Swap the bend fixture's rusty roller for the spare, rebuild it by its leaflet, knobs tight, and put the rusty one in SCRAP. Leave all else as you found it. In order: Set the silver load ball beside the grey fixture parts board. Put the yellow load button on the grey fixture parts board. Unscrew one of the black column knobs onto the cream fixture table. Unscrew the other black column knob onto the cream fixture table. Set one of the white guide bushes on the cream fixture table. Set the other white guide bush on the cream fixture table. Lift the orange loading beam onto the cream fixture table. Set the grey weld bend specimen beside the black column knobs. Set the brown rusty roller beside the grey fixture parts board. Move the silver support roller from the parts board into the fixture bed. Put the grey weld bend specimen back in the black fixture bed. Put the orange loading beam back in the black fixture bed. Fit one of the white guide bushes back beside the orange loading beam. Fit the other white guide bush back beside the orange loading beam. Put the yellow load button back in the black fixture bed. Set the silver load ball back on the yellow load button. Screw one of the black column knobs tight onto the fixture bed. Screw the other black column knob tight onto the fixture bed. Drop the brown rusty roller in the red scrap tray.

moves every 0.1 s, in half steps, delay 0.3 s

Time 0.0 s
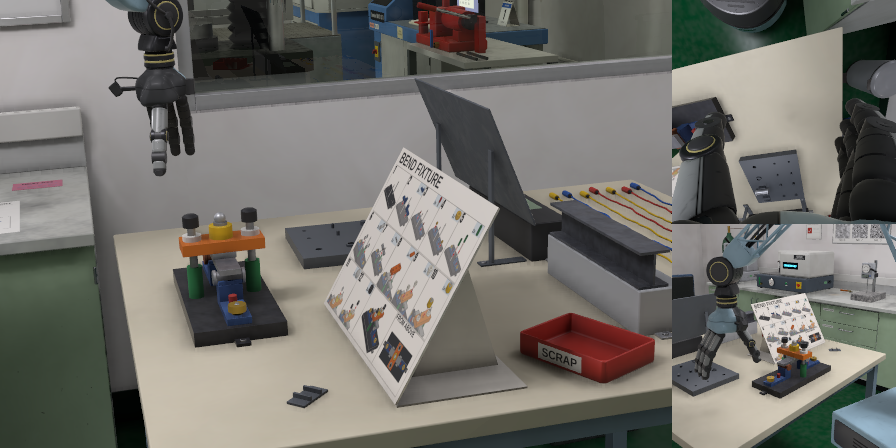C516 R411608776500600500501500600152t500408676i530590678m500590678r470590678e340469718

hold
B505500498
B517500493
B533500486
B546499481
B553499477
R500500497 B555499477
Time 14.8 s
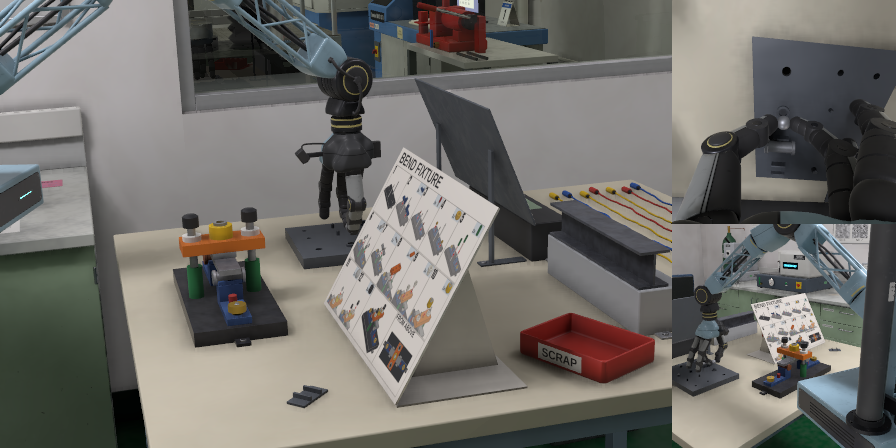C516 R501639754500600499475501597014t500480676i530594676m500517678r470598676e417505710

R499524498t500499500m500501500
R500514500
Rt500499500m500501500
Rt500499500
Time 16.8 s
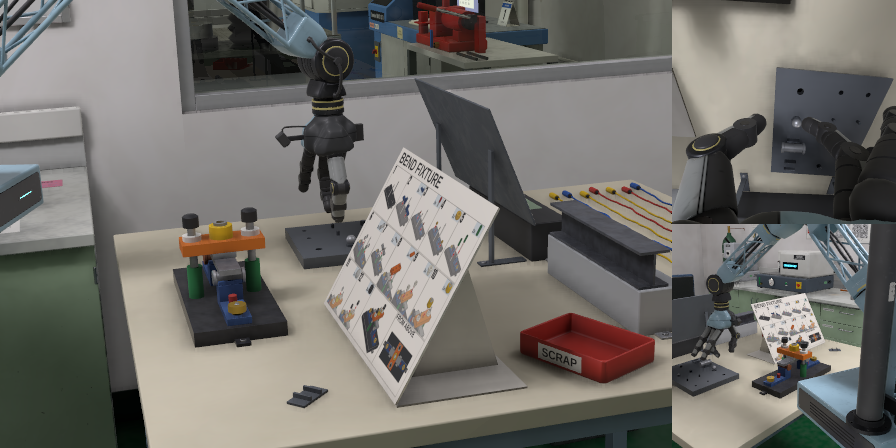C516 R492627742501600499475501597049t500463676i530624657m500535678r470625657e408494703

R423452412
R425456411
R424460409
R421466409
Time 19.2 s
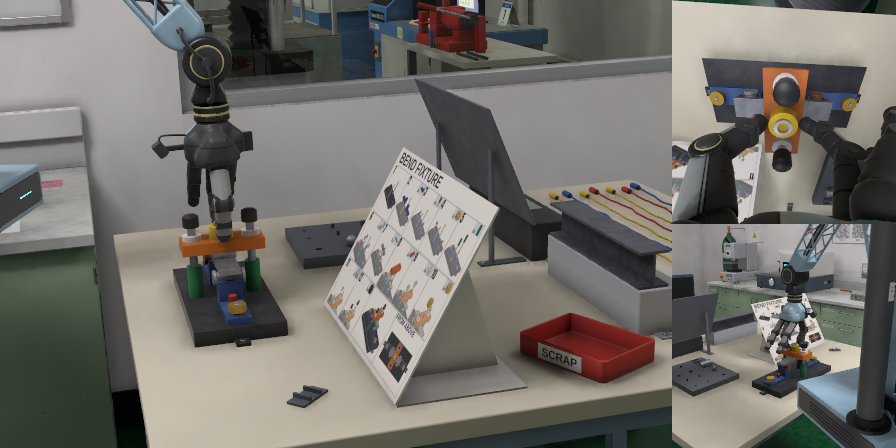C516 R446620689501600500475500597041t500466676i530625657m500531678r470625657e367467682

Rt500508498i500497503m500487496r500497502
Rt500515495i500494505m500476491r500494505
Rt500520493i500493506m500469487r500493506
Ri500492506r500492506
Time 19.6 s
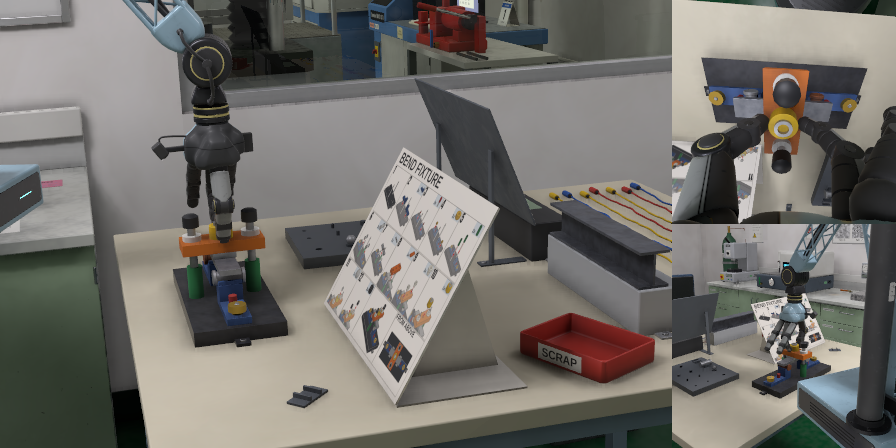C516 R446621689501600500474500597038t500468676i530625657m500529679r470625657e367467682

R500498500t500519494i500492506m500468487r500492506
R500486500i500492506r500492506
R500472500i500492505r500492505
R500458500i500492505r500492505
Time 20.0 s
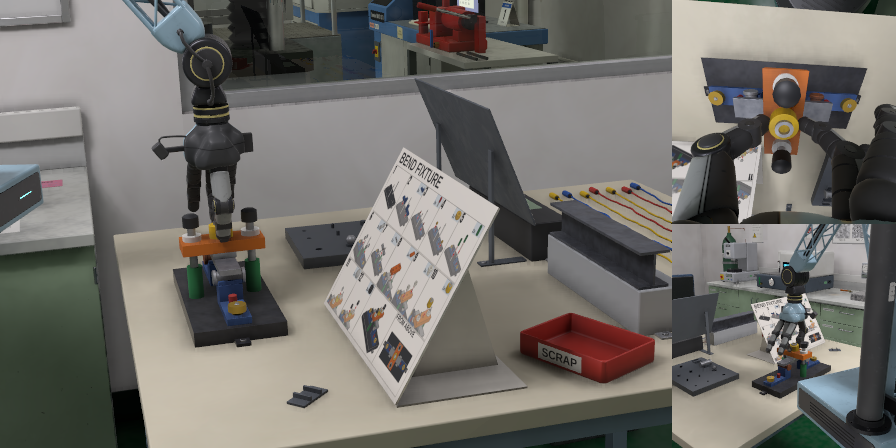C516 R446621689501600500474500597035t500470675i530617663m500529679r470616664e367467682

R502448503i500492505r500492505
R509436516i500492505r500492505
R520432535i500492505r500492505
R538452561i500493504r500494503
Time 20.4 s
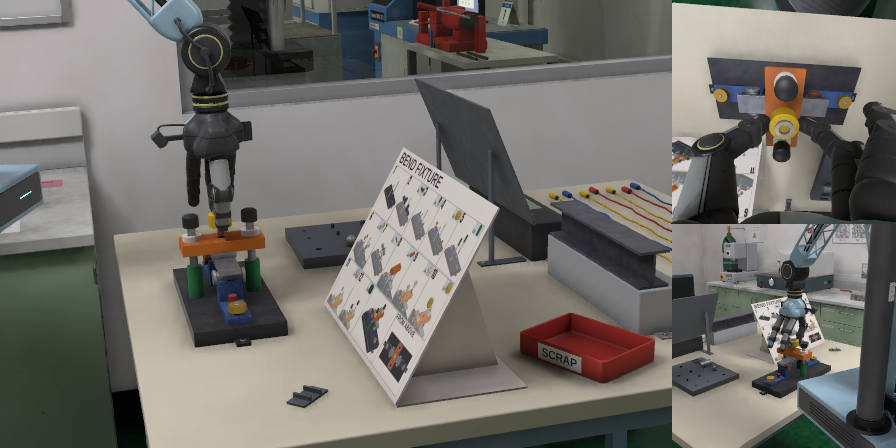C516 R446614689501600500474500597033t500470675i530607670m500527678r470607670e364465683

R555482581
R562514596
R562536598r500498500
R561550597500500500500
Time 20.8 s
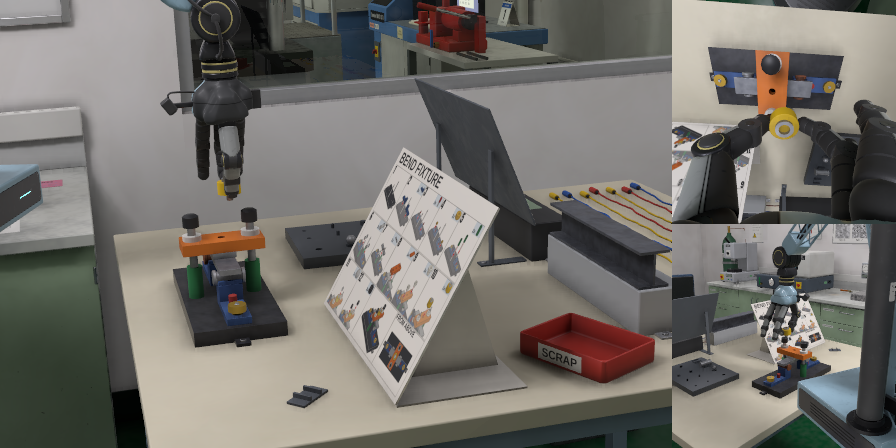C516 R452603698501600500474500597033t500470675i530598675m500527678r470598675e359463687

R561558594i500499500r500498501
R559564591
R556566590
R555570589i500498500
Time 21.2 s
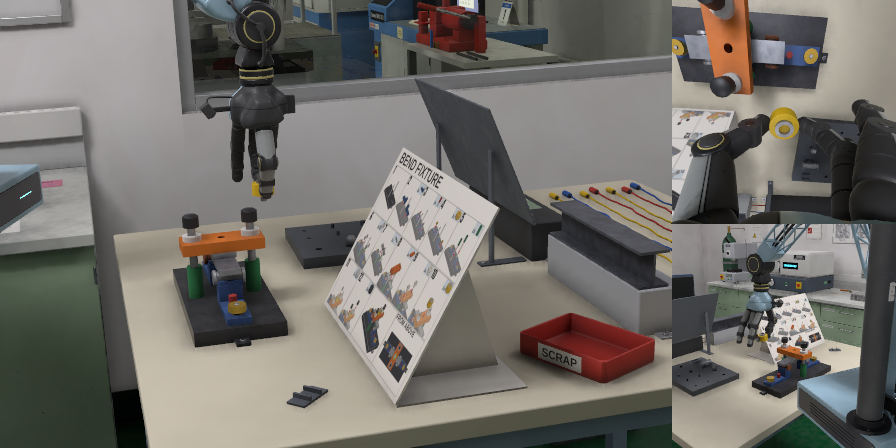C516 R465611719500600500474500597033t500470675i530597676m500527678r470595676e375470690

R553572585
R548572576
R542566566
R531552547
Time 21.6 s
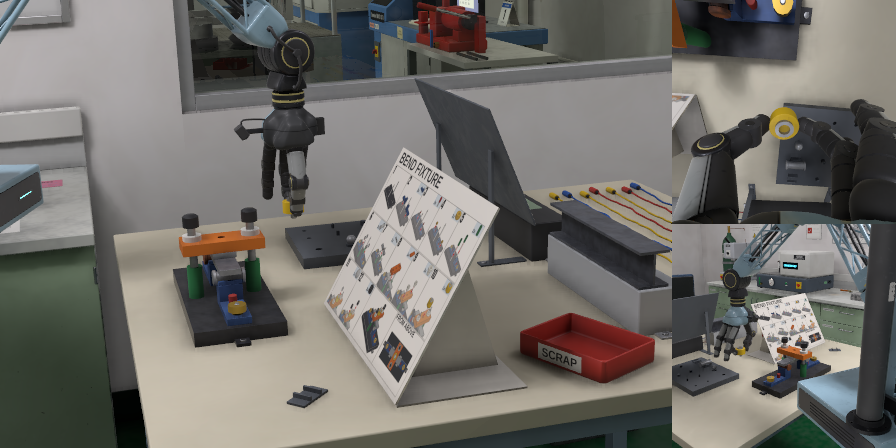C516 R476625738500600500474500597033t500470675i530595676m500527678r470595676e394482697

R520536528
R510516510
hold
hold
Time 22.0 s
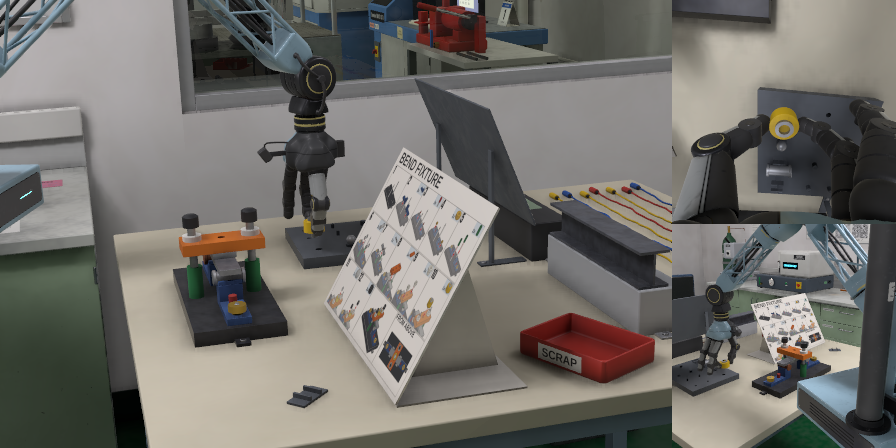C516 R484638750500600500474500597033t500470675i530594676m500527678r470595676e408494705

hold
hold
R500500500
R500504500
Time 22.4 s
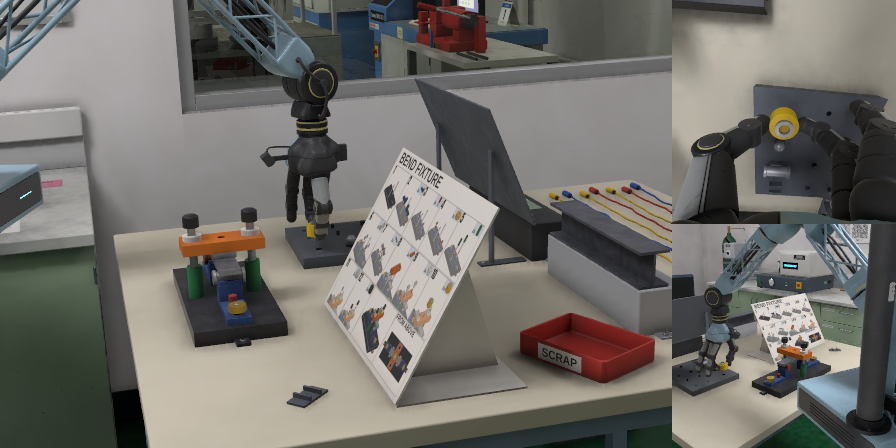C516 R485639751500600500474500597033t500470675i530594676m500527678r470595676e409495706

R502508499
R502510499
R502510499
R500510500
R500508500
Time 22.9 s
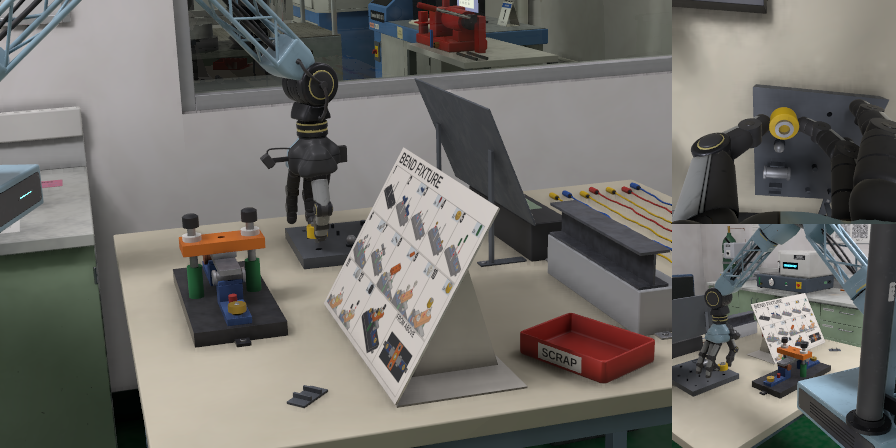C516 R485641751500600500474500597033t500470675i530594676m500527678r470595676e410496706

R499508498
R499508498
R497510500
R498510501t500517495m500471488
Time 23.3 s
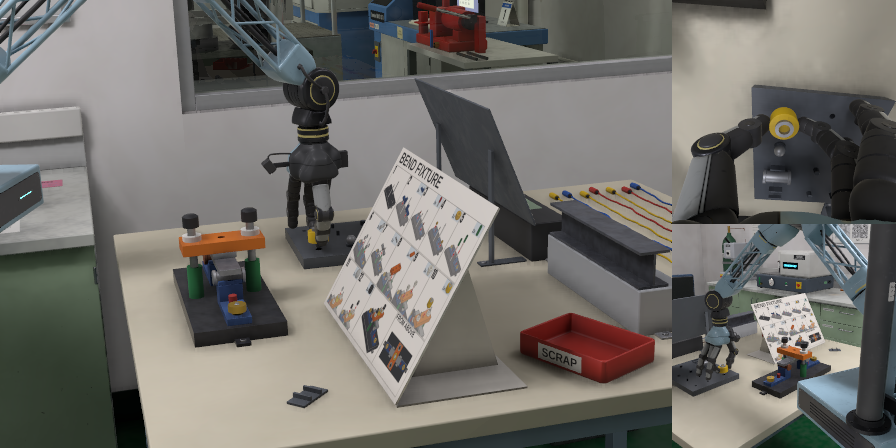C516 R485643751500600500474500597033t500470675i530594676m500527678r470595676e411497707

R500510500t500508498m500485495
Rt500500499m500500501
R499502498t500499500m500501500
hold
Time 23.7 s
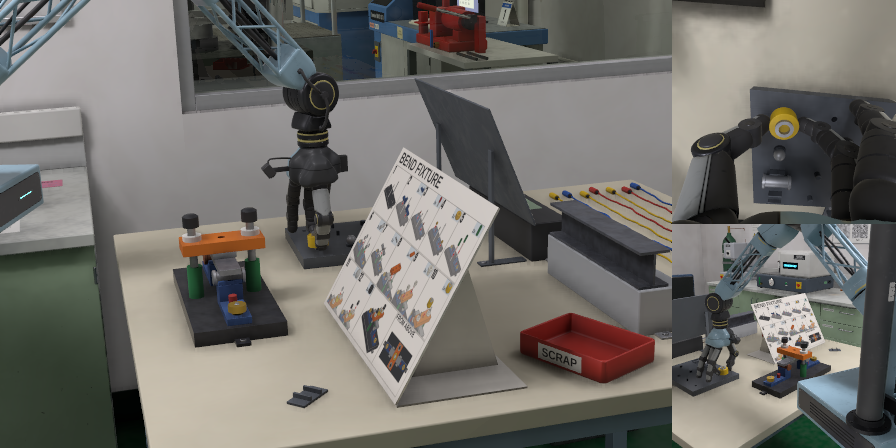C516 R485645751500600500474500597033t500470675i530594676m500527678r470595676e412498707

R500500500t500500499m500501499
Rt500499500i500504498m500502500r500504498
Rt500495500i500507497m500506500r500507497
Rt500492501i500515492m500507500r500517491
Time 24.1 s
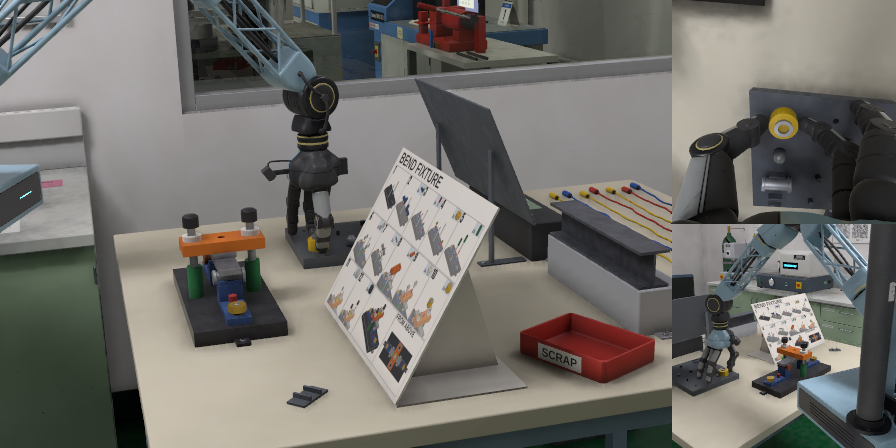C516 R485646751501600500474500597038t500468675i530594676m500529679r470595676e412499707

Ri500521487m500505500r500516490
Rt500497500i500519488r500514490
R500488500i500515490r500511492
R500474500i500510492m500499500r500513490
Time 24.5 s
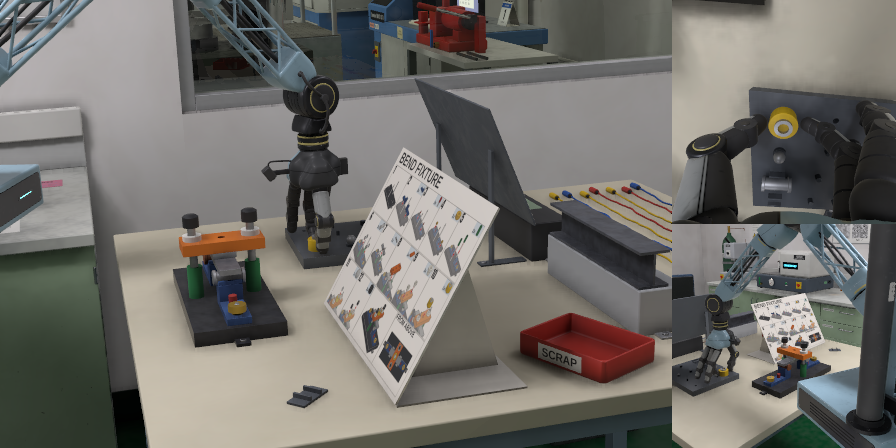C516 R485646751501600500474500597048t500463676i530604671m500535678r470606671e412499707

R498458497t500504500m500495500r500509493
R495452493500502500500t500505500m500494499
R483446480500508500500m500494499
R467444460500514500500t500505500m500496500
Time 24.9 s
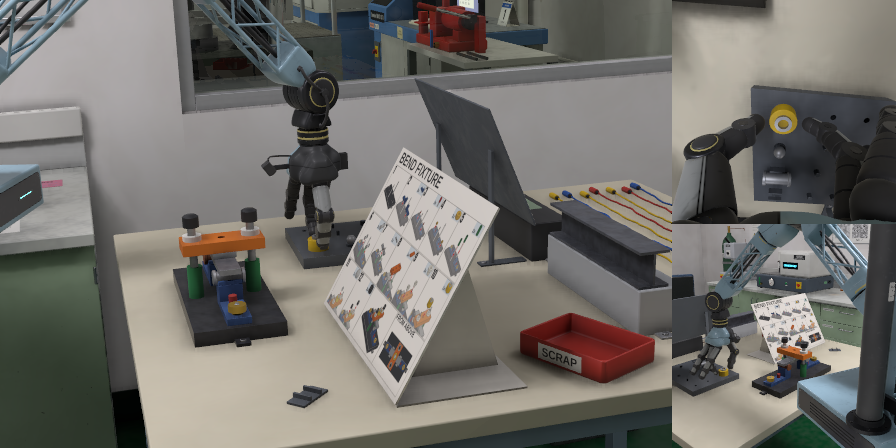C516 R485643751501600500474500597050t500462676i530623659m500535678r470622659e411497707

R450444435500522500500t500501500i500500501m500497500
R438444422500526500500t500508498i500498503m500488497r500498502
R433446415500530503500t500502500i500500501m500499500r500500499
R429448413500530503500t500506499i500498502m500493498r500499501
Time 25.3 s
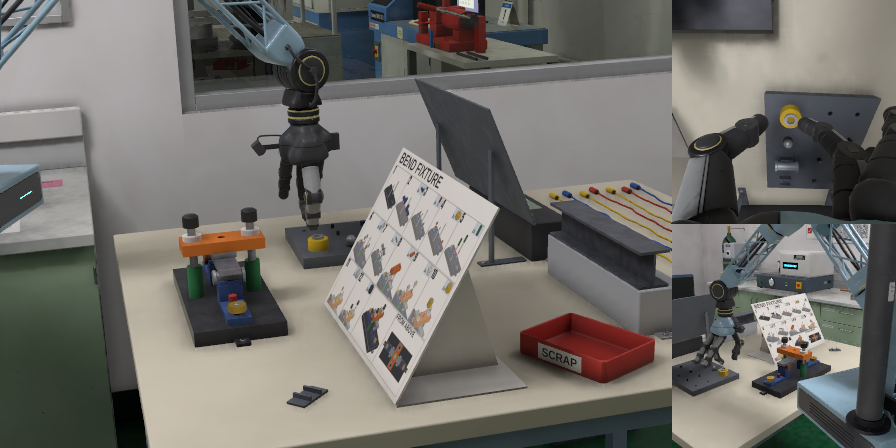C516 R481632745501600500481500598039t500467676i530624657m500529678r470624657e404489704

R430452410500530503500t500499501i500501499m500506502r500502498
R427454410501530502500r500504496
R427456410501532502500r500503497
R427458407498532501500r500503497
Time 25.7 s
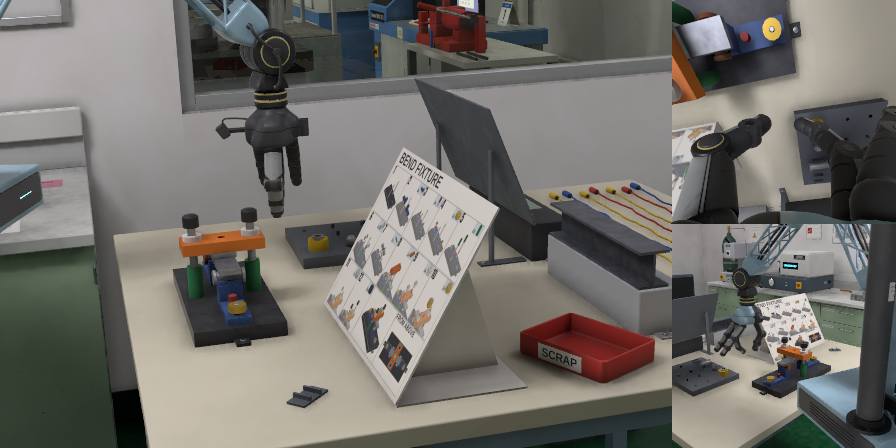C516 R466621727501600500502500600028t500471675i530624658m500523677r470622660e387476697

R427460407498532501500m500501500
R428462409500532503500r500504496
R432466413500530503500
R438472422500526503500
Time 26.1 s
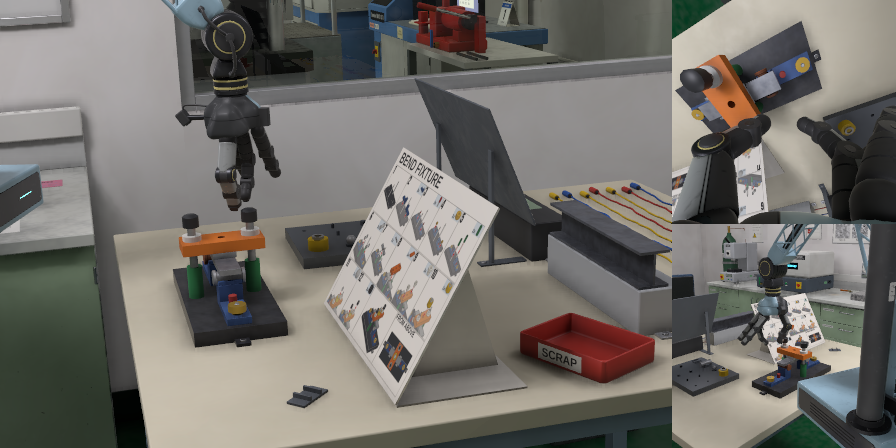C516 R451612708502600500525499597035t500470676i530623658m500528678r470622659e368466693

R451480437498520501500
R466490455498516501500
R481498477
hold
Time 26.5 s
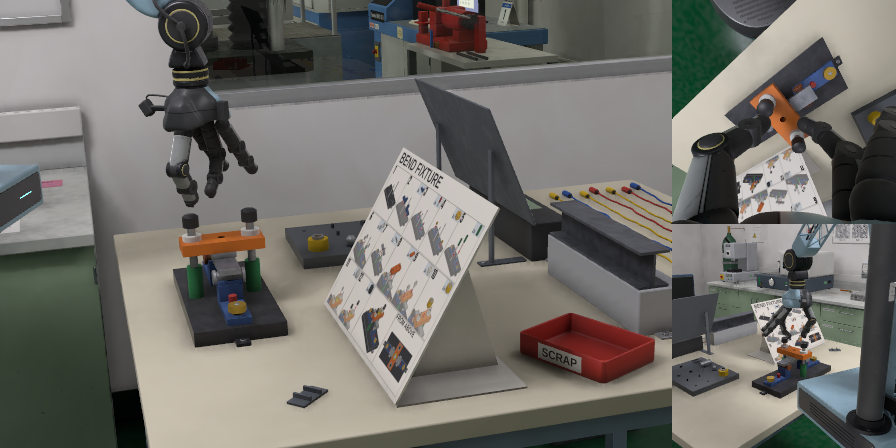C516 R437605690501600500544499590035t500470676i530623658m500529678r470622659e351460693

hold
hold
R500516500
R501534502500502500500t500501500m500498500r500503497
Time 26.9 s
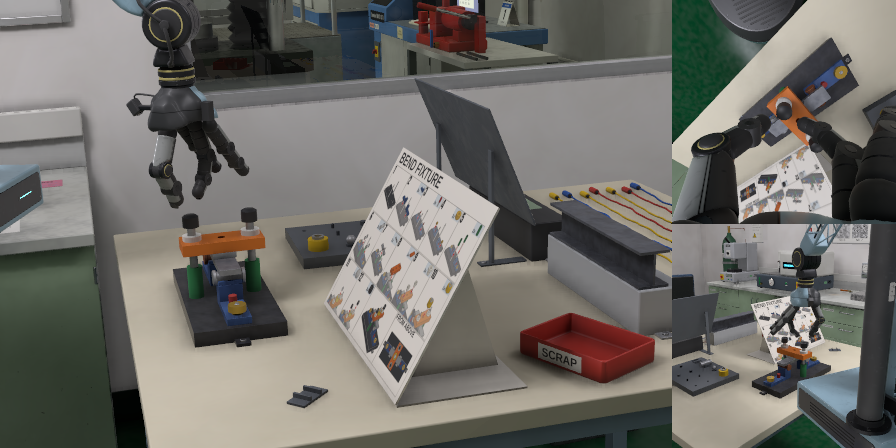C516 R434604686501600500549500587035t500470676i530623658m500529678r470622659e347459693

R501548502t500505500m500494500
R500548500
R500540500m500494500r500503497
R502528499t500505500m500494500
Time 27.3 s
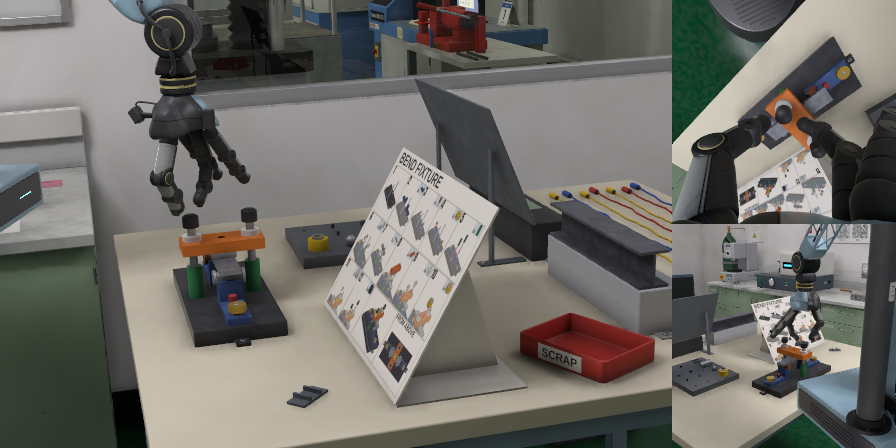C516 R434609686501600500549500587034t500470676i530623658m500528678r470622660e350460692

R500514500t500501500m500499499
Rt500513496i500499501m500480492r500502498
Rt500525489i500496503m500461480r500499501
R500500500500494500500t500535482i500492507m500449468r500495504
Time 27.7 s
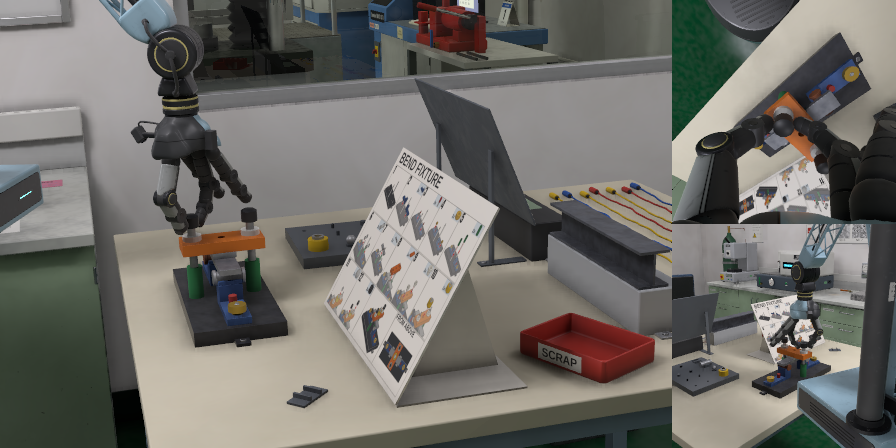C516 R434617686501600500550500587025t500474676i530623658m500523679r470621660e356462690

R500500500500472500500i500492507m500451469r500493506
R500500500500446500500i500492506m500450469r500492506
R500498500500432500500t500534483i500492506r500493505
R501498502500428500500m500451470
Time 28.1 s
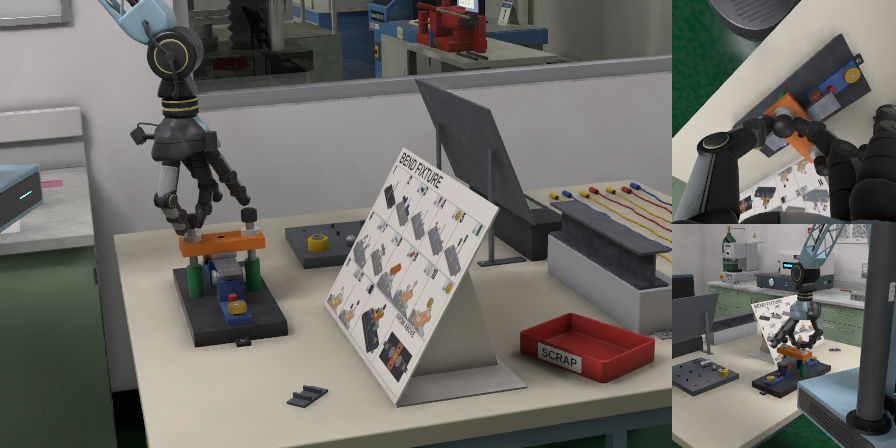C516 R434617686501600500546500589020t500476675i530618663m500520677r470617663e356462690

R501498502500428500500
R500498500500434500500t500526489i500499500m500462480r500501499
R500498500500458500500t500509497i500499500m500486495r500502499
R501496502500482500500t500499500i500501500m500499500
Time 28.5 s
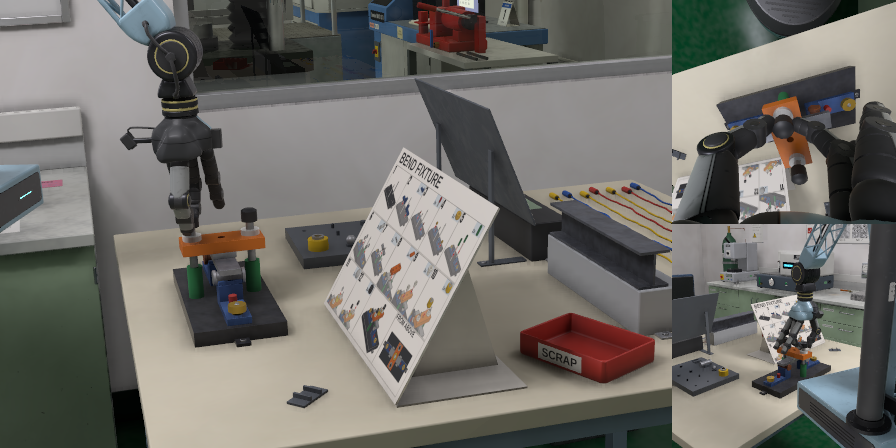C516 R434617686501600500500500600018t500477675i530609670m500519677r470607671e356462687

R501494502m500501500
R498492497i500505497
R486490476t500500499m500500499
R474488462m500500499
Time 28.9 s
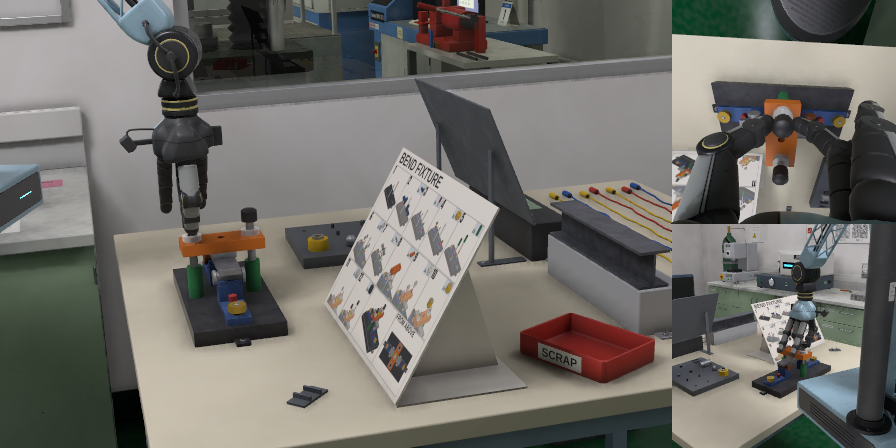C516 R434616686501600500475500597022t500475675i530605672m500520678r470606672e356462685

R470492502
R480496551t500501500m500493498
R508500553t500501500i500504498m500498499r500506496
R533500519t500500501i500508494m500501501r500508494
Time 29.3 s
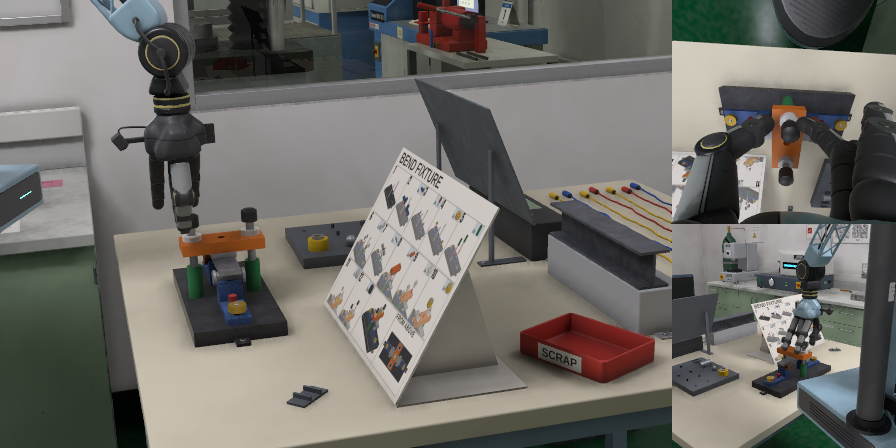C516 R430615682501600500475500597028t500475675i530609670m500526678r470607671e352461685

R552502515i500508494m500502501r500508494
R552504525t500509499r500507495
R535504490t500512498m500501500
R520504445t500514497
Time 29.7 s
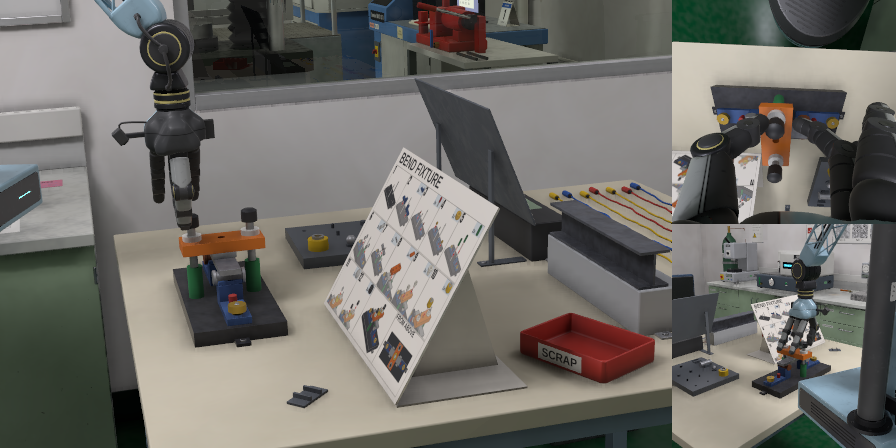C516 R432614688501600500476501597032t500467677i530613667m500522677r470611668e352461688

R493500444r500504497
R468498476t500500499i500505496m500501500r500506495
R451500486t500497501
R453500482t500496501m500490498
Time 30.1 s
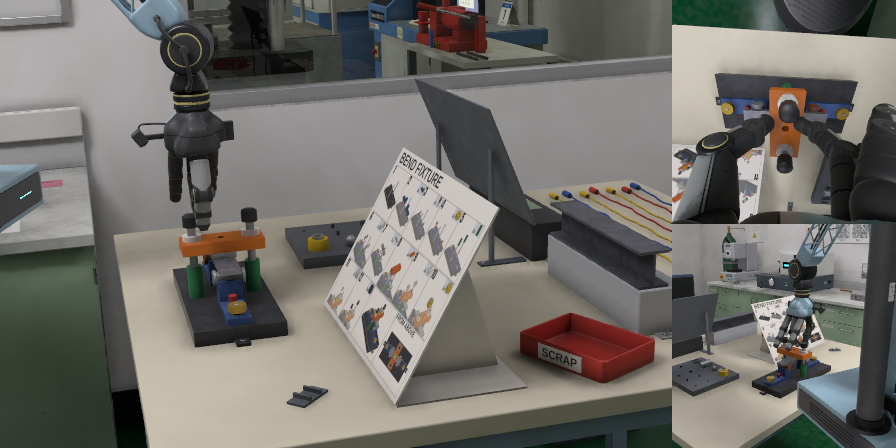C516 R439614684501600500475500597027t500476675i530617664m500527678r470616665e358463685

R465500517m500489498
R479498561m500488497
R506498554i500501499m500496499
R533500519i500502498m500501500r500504497
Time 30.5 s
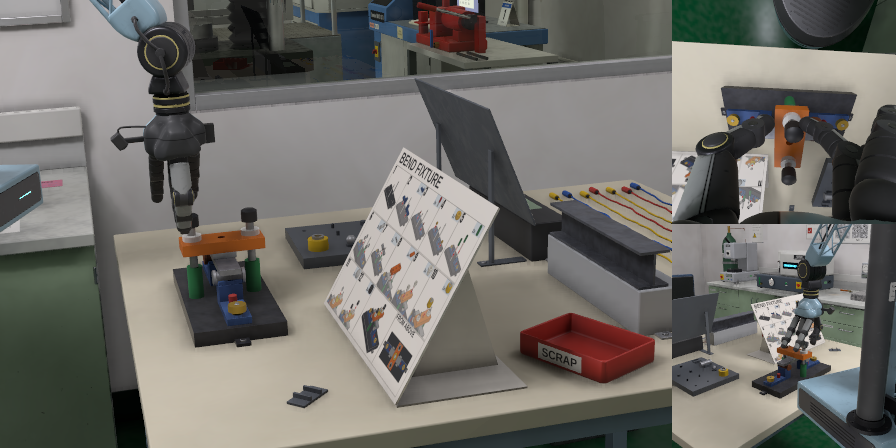C516 R431614681501600500475500597031t500475675i530621660m500529679r470619662e352461685

R550502516m500503501
R549502524t500509498m500503501
R534502489t500512498
R520502445t500514497
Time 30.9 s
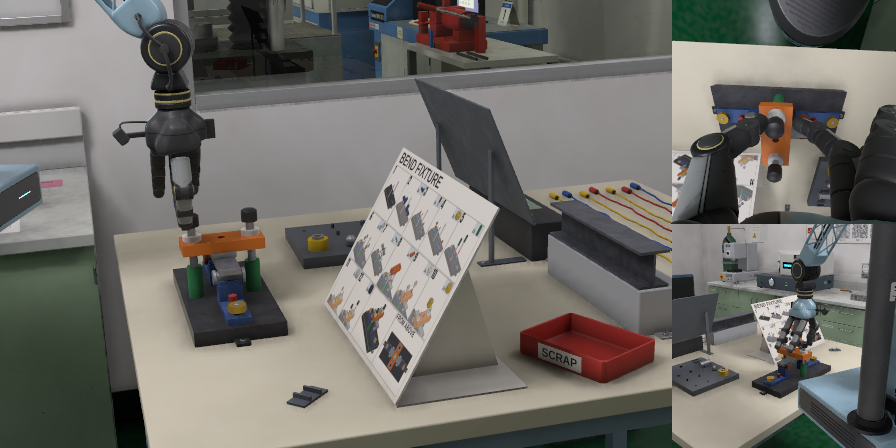C516 R432614688501600500476501597033t500466677i530620661m500522677r470621661e352461688

R494502443
R468500476t500501500i500504496r500501499
R451500486t500497501
R453500482i500505496m500491498
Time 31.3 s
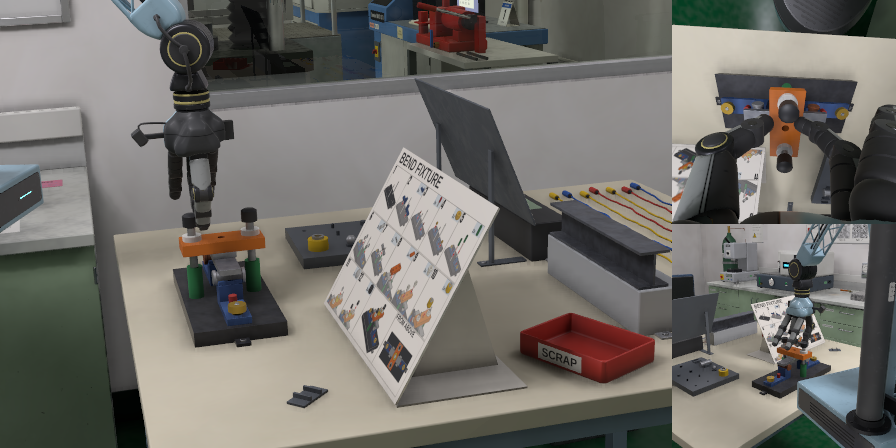C516 R439614684501600500475500597028t500475675i530620661m500527679r470623659e357463685

R465498517m500489497
R478498562i500504496m500488497
R506498554i500501499m500496499
R533500519m500501501r500501499
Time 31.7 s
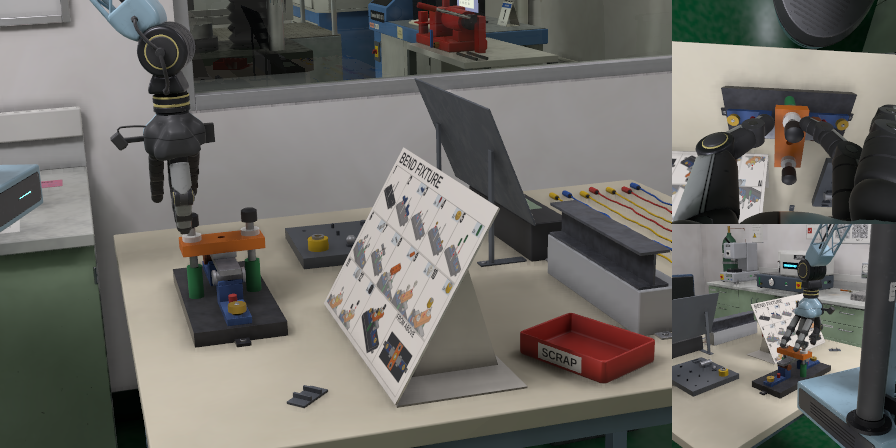C516 R431614681501600500475500597032t500474676i530622660m500529679r470623658e352461685

R552502515m500503501
R551502523t500508498
R535502487t500511497
R519502443t500513497
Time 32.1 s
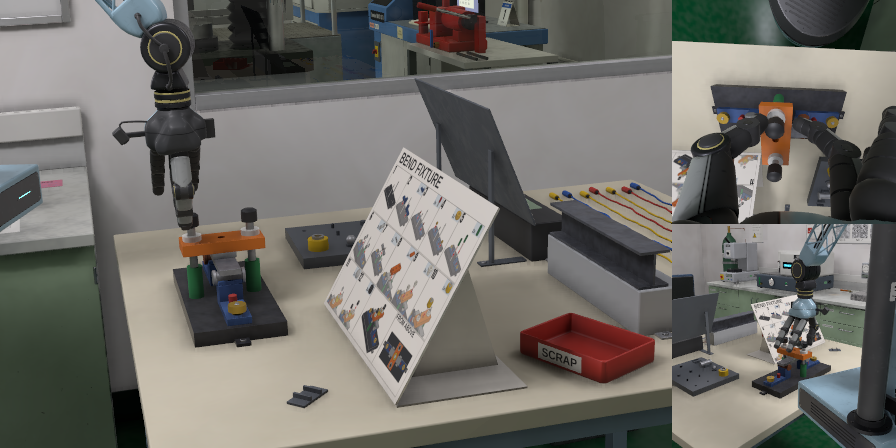C516 R432614688501600500476501597034t500466677i530624658m500523678r470624658e352461688

R493502444
R468500479t500501500i500501499
R452500487t500498501
R453500482t500497501m500491498
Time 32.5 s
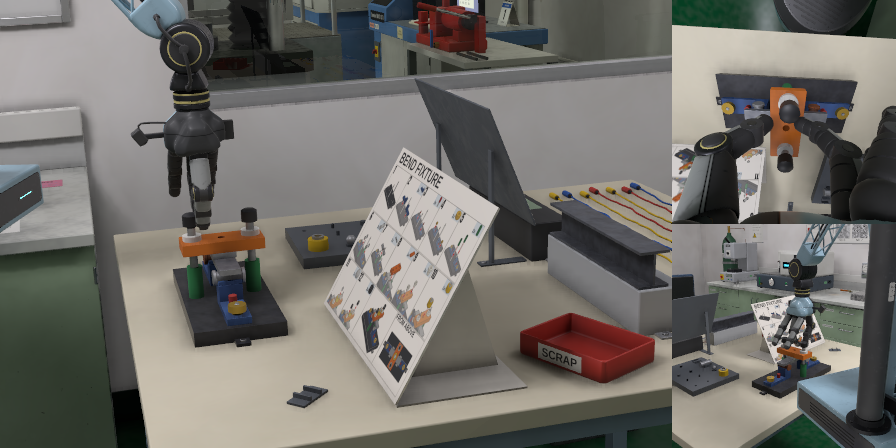C516 R439614684501600500475500597030t500474675i530624658m500527679r470624657e357463684

R465500517m500489498
R478498562m500489497
R506498554m500496499
R533500519m500501500
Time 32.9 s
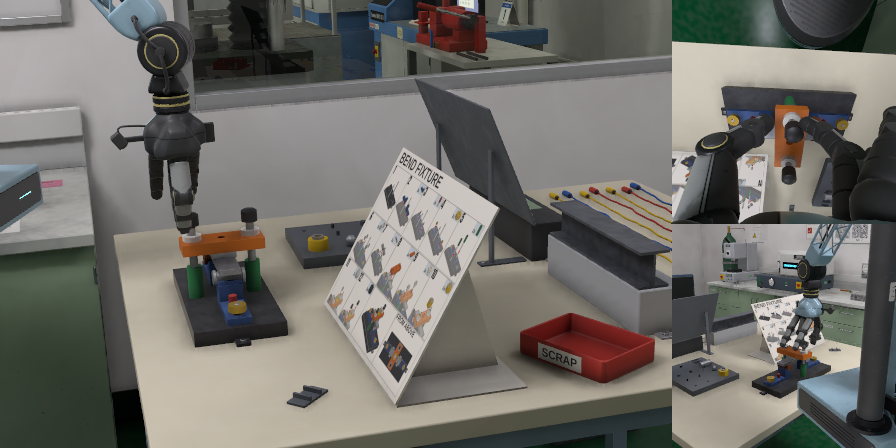C516 R430614681501600500475500597032t500474676i530625657m500529679r470624657e352461685

R552502515t500505499m500503501
R551502523t500508498
R535502487t500511498
R520502445t500513497
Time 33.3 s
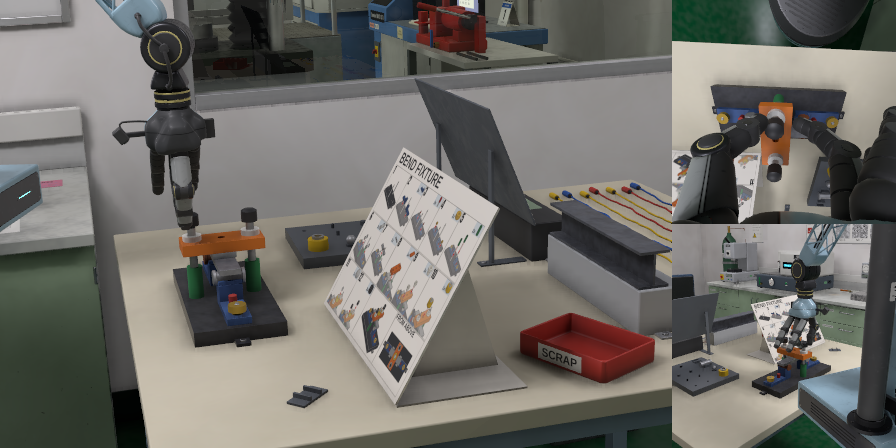C516 R432614688501600500476501597034t500466677i530625657m500523677r470625657e352461688

R493500444
R470500482t500501500
R465500513t500498501
R479500519t500497501m500492498
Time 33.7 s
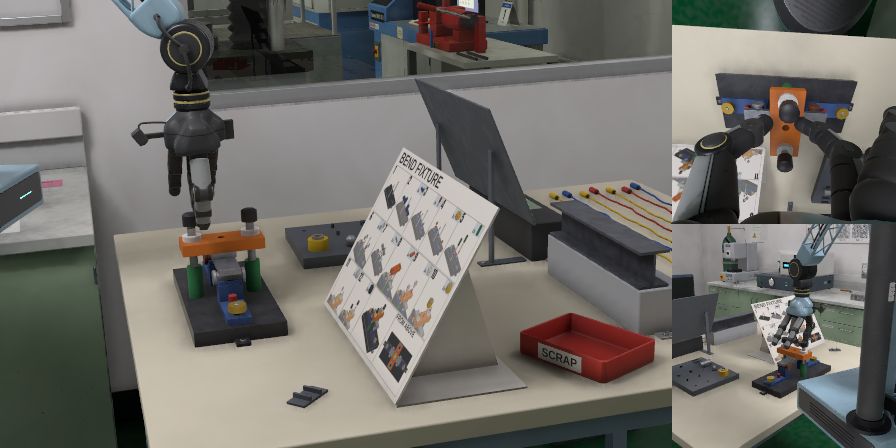C516 R439614684500600500475500597029t500474675i530625657m500527679r470625657e357463685

Rm500493498
R499498508m500496499
Rm500499500
Rm500501500
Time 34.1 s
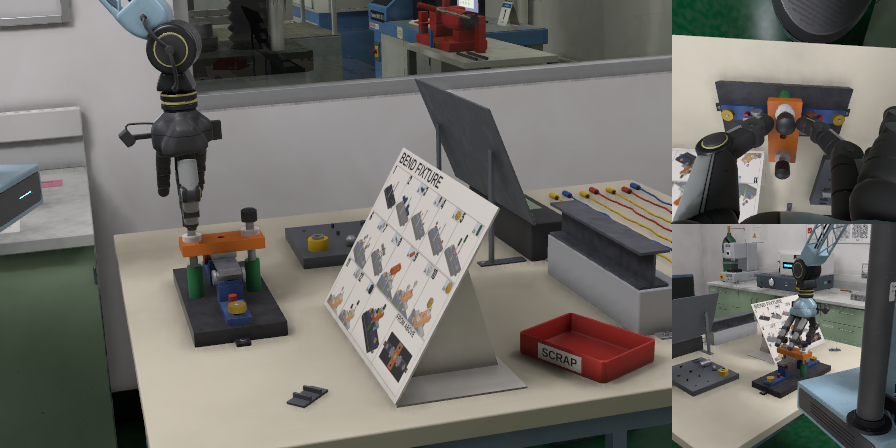C516 R434614686501600500475500597028t500474676i530625657m500526678r470625657e354461686

R499500498
R488498476m500502500
R476496463
R472496502m500499500
R481498553
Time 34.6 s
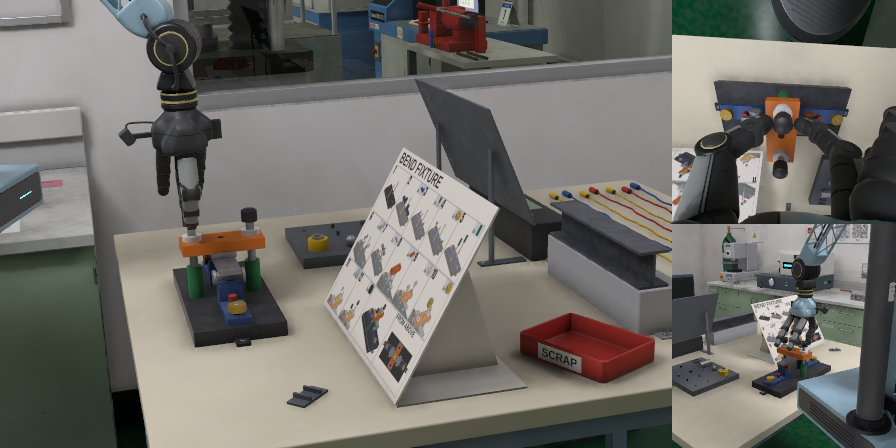C516 R434614686501600500475500597028t500473676i530625657m500524678r470625657e353461686

R508498553
R531500520
R549502514t500507498
R548502523t500510498
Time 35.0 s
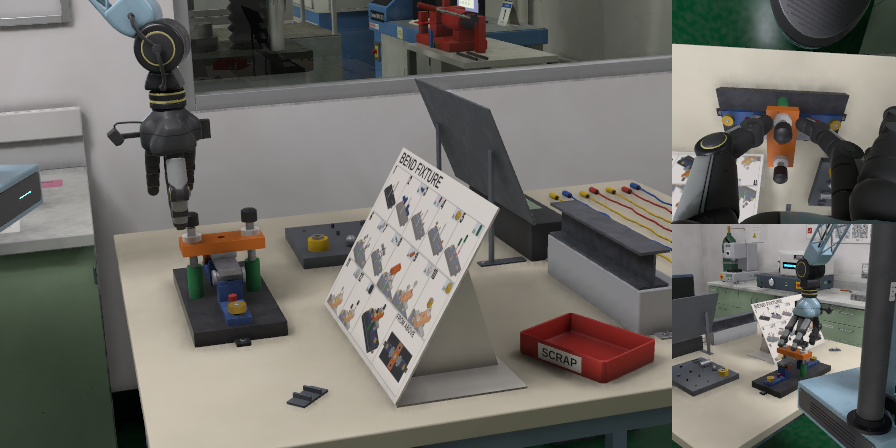C516 R429613687501600500475500597030t500473676i530625657m500526678r470625657e350460688

R535502487t500512497
R520502442t500514497
R494500443t500508498
R467500477t500500501
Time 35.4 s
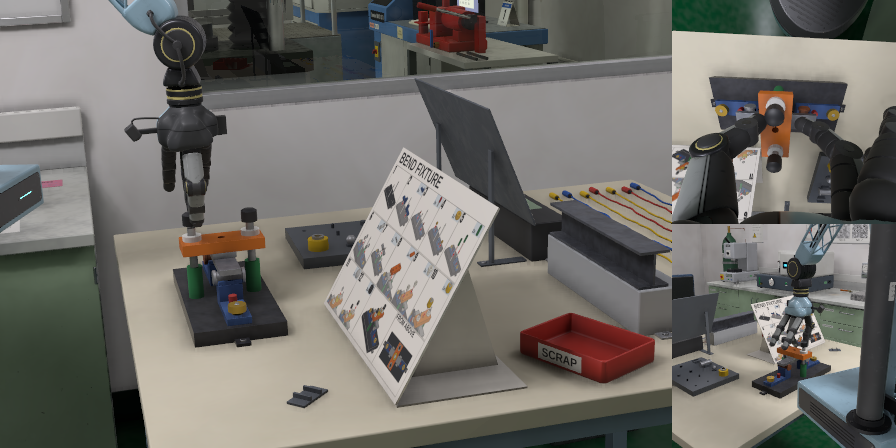C516 R437613691501600500475501597037t500465677i530625657m500525678r470625657e355462687

R450500488t500497501
R451500483m500491498
R464502515m500488498
R478500559m500488497
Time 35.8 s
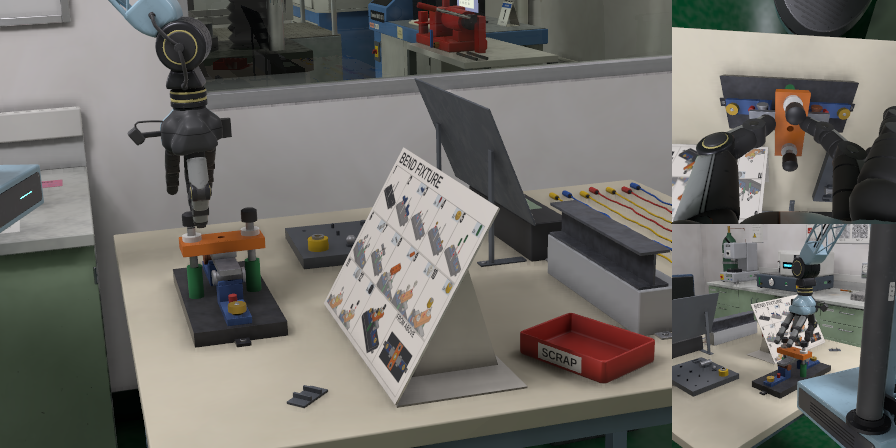C516 R437613683501600500475500597033t500476675i530625657m500533679r470625657e355462684

R507498556m500496499
R532500521m500501500
R550502516m500503501
R551502523t500509498
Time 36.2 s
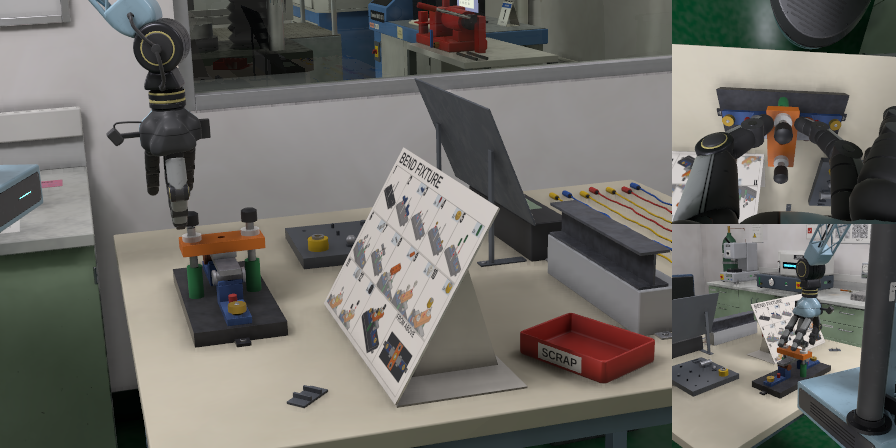C516 R429613687501600500475500597026t500474676i530625657m500523678r470625657e349460688

R535502487t500511498
R520502445t500513497
R493500444t500507498
R467500477t500501500
